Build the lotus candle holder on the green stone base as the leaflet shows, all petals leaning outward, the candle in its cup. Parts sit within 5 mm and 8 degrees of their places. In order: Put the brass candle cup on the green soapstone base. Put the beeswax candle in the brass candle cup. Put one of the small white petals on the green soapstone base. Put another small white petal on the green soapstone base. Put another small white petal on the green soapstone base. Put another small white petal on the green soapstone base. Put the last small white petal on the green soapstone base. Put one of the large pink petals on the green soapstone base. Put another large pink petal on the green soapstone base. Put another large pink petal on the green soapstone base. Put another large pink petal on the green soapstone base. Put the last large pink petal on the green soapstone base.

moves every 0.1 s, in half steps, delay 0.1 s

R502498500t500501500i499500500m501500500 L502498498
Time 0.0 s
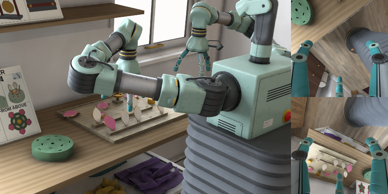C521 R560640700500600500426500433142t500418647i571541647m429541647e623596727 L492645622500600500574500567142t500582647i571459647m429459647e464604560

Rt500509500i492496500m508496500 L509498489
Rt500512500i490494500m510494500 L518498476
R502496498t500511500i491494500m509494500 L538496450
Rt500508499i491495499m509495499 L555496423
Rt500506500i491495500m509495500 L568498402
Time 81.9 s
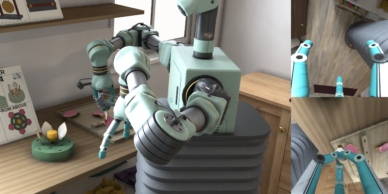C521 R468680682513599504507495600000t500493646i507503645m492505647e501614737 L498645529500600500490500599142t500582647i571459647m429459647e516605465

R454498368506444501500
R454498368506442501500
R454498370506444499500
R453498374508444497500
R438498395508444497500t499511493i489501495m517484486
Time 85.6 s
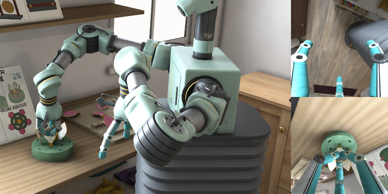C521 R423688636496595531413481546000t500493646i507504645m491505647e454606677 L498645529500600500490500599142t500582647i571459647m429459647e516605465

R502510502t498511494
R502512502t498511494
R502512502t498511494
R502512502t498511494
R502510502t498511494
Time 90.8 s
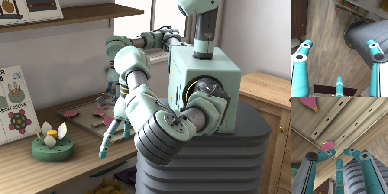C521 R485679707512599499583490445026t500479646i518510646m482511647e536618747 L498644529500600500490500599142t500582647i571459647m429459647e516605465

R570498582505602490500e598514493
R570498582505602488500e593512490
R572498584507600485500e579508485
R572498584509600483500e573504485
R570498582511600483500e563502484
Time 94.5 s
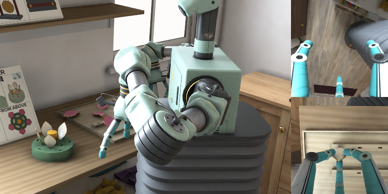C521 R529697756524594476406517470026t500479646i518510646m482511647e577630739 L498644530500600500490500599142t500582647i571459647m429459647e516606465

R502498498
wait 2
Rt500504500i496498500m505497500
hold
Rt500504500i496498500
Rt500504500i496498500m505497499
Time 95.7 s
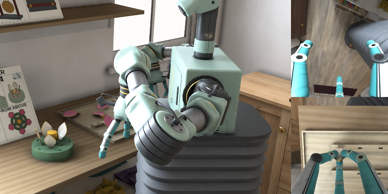C521 R529697756524594476406517470009t500488647i511506647m490506647e577630739 L498644530500600500490500599142t500582647i571459647m429459647e516606465

Rt500505500i495497500
Rt500505500i495497500
Rt500502500i498499499m502499500
Rt500504497i493496495m507496496
Rt500508494i488494491m512493493
Rt500509494i487493491m513493492
Rt500508496i489494493m512493494
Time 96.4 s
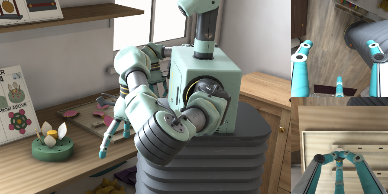C521 R529697756524594476406517470002t500493646i506503646m489506646e577630739 L498644530500600500490500599142t500582647i571459647m429459647e516606465

hold
Rm511494494
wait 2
R502488498
R502476498
R495458492500492502500
R486444481499482506500e500482502
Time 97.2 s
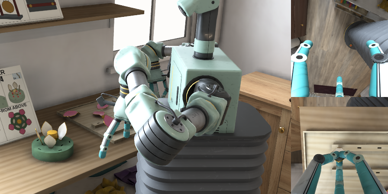C521 R529695756524594476406517470001t500493646i506503646m490506646e578629739 L498644530500600500490500599142t500582647i571459647m429459647e516606465

R468436457493460517500e500480502
R448440434490438525500e498488502
R430456412491418531500
R417472399493408533500t500509495i488494493m512493493
R410486390493402533500t500510495i487493492m513493492
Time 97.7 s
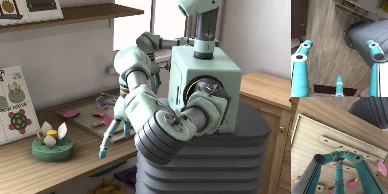C521 R518683743518597481427500431001t500493646i506503646m490506646e577626740 L498644530500600500490500599142t500582647i571459647m429459647e516605465

R408492388495400531500t500511494i485492490m515492491e438514522
R408496388497400530500t500512493i484492489m516491490e420514521
R408498390499400530500
R408496390502400528500
R408498388504400526500
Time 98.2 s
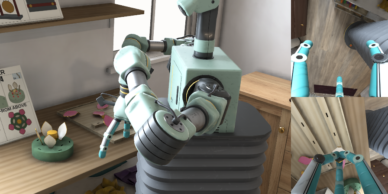C521 R495682717506599489502489401000t500493646i506503646m490506646e561627744 L498644530500600500490500599142t500582647i571459647m429459647e516605465

R408498386506400526500
R408498388508400523500
R408498388512398521500
R408498388514398521500t500511494
R408498388518398519500
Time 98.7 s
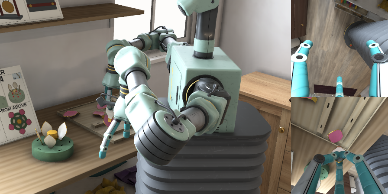C521 R473682691494600497575502434000t500493646i506503646m490506646e528619746 L498644529500600500490500599142t500582647i571459647m429459647e516605465

R408496388520400516500e331456433
R408496388522400516500e338454414
R408496388523400514500
R408496388527402512500
R410498392529404511500
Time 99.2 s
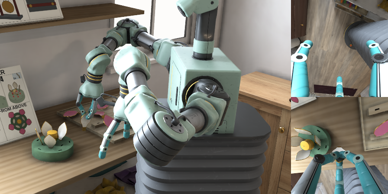C521 R451682665482598504598517512000t500493646i506503646m490506646e489609729 L498645529500600500490500599142t500582647i571459647m429459647e516606465

R421506405527414510500
R437512421523430506500
R462516451514456505500
R480516476508476503500
Rt500509495i487493492m513492492
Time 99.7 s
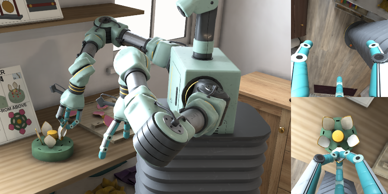C521 R435684646473596509574514566000t500493646i506503646m490506646e468603706 L498645529500600500490500599142t500582647i571459647m429459647e516606465

Rt500507496i489494493m511494494
hold
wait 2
R502498500
hold
R502498502
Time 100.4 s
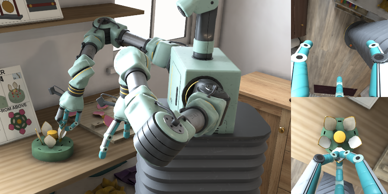C521 R434686646473596510573514567001t500493646i506503646m490506646e467604704 L498645529500600500490500599142t500582647i571459647m429459647e516606465

hold
hold
R502498502
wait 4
R502500502
R502504502498500496500
R502508502497500494500
R502508502497500494500
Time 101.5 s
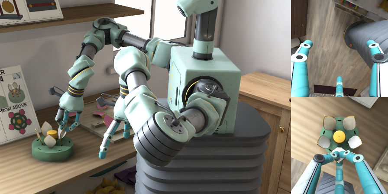C521 R434686646474596509573514567001t500493646i506503646m490506646e467604705 L498645529500600500490500599142t500582647i571459647m429459647e516606465

R502508502499498494500
R504510502
R504510502
R502510502
R502510502
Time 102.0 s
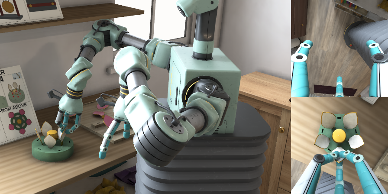C521 R435689647477597508573511568001t500493646i506503646m490506646e466606705 L498645529500600500490500599142t500582647i571459647m429459647e516606465

R502510502
R502510502
R502508500498500500500e495502492
R502508500e495502492
R502508500e498504498
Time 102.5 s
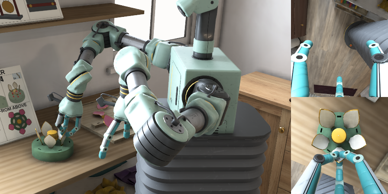C521 R435692647477597508573512568001t500493646i506503646m490506646e466608705 L498644529500600500490500599142t500582647i571459647m429459647e516605465

R502510502
hold
R502496502t500509495i488493492m512493492
R500496502
Rm512493493
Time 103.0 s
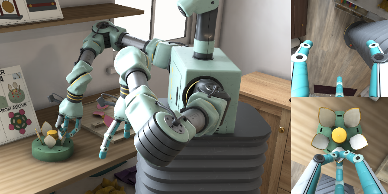C521 R435693647477597508573512568000t500493646i506503646m490506646e466608704 L498645529500600500490500599142t500582647i571459647m429459647e516606465

hold
hold
hold
Rt500507496i489495493m511494494
R502498502t500500498i498499497m504498497
Rt500490500i508505500m496503500
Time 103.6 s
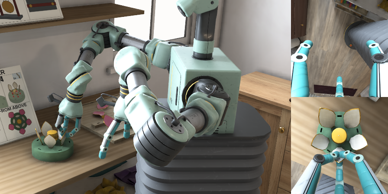C521 R435693647477597508573512568001t500493646i506503646m490506646e466608704 L498645529500600500490500599142t500582647i571459647m429459647e516606465

Rt500487501i512508501m492505501
Rt500488502i512508502m491505501
Ri507505501m494503501
Rt500498500m498501500
hold
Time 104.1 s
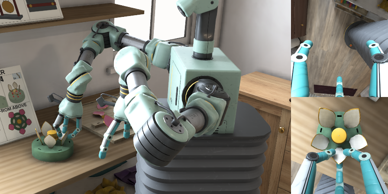C521 R435693647477597508573512568026t500479647i518510647m482511647e466608704 L498645529500600500490500599142t500582647i571459647m429459647e516606465

R502494500
R504486500
R508474499
R512460499
R512454497
R512460497
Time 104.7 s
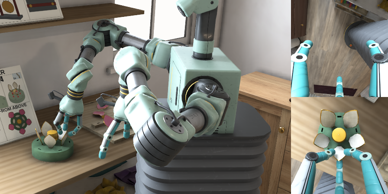C521 R435689646477597508573512568027t500479646i518511646m482511646e467605705 L498645529500600500490500599142t500582647i571459647m429459647e516606465

R508474497
hold
R502494502
hold
hold
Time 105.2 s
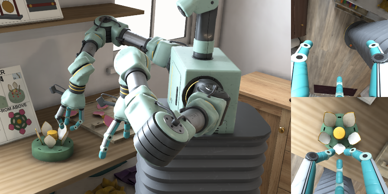C521 R437684646477597508573512568027t500479646i518511646m482511646e467602705 L498645529500600500490500599142t500582647i571459647m429459647e516606465

hold
R508498517504488498500t500492500i507504500m493504500
R513500537506474495500t500484500i514508500m486508500
R524500572511452491500t500477500i520512500m480512500
R535502599513434489500t500482500i517510500m483510500
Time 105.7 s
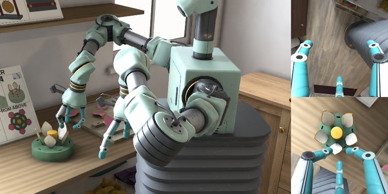C521 R438684650478597508565509575047t500468647i527516647m473516647e469602708 L498645529500600500490500599142t500582647i571459647m429459647e516606465

R546500616515420487500
R557500619515414485500t500496500e597516596
R572500610517410484500i502501500e602534591
R587500599515410485500e612546586
R598500588515410485500e617554576
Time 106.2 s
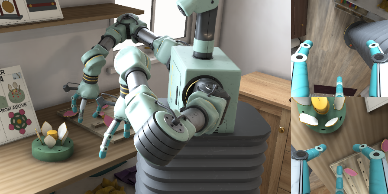C521 R451684676484599507505494600078t500453647i540524647m460524646e489603729 L498644529500600500490500599142t500582647i571459647m429459647e516605465

R604500583513410485500e629558569
R601508577511412485500
R593516570509418485500
R571522554507436489500
R547522536505456492500
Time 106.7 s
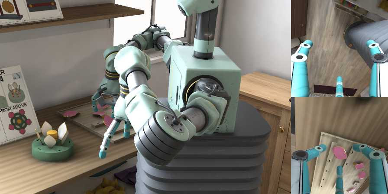C521 R474687695491599506440490579078t500453647i541524647m459524646e520616744 L498644529500600500490500599142t500582647i571459647m429459647e516605465

R524514518504476496500
hold
hold
hold
hold
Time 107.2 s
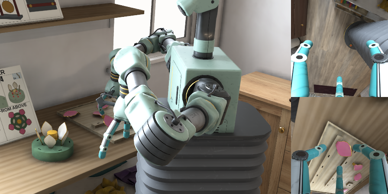C521 R478690698493599507428490569078t500453647i541524647m459524646e529620746 L498645529500600500490500599142t500582647i571459647m429459647e516605465

hold
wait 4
R502502498500498500500
R502510498500498498500
R502522498500498498500
R502530496498498498500
